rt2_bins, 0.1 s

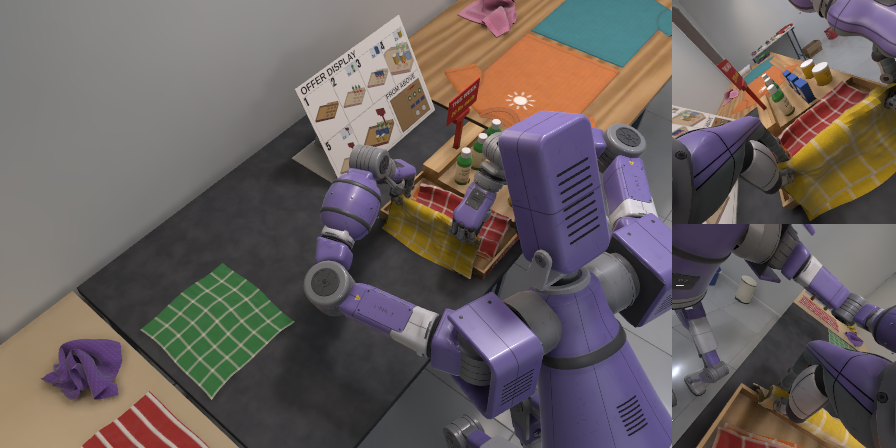R 379 -17 96, 0 0 -100, -34 94 0, 0, tips 15 34 124, 20 46 124, 4 44 124, -13 47 122. L 568 52 98, 0 0 -100, -34 94 0, 0, tips 16 -40 123, 23 -53 125, 4 -52 125, -13 -47 122. Base. Camera -285 662 1256, 57 -29 -77, -48 -87 -3

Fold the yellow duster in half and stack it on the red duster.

0 129 123 125 128 128 128 254 128 128 128 128 128 128 128 128 128 128 128 128 130 123 126 128 128 128 255 128 128 128 128 128 128 128 128 128 128 128 128 128 128 128
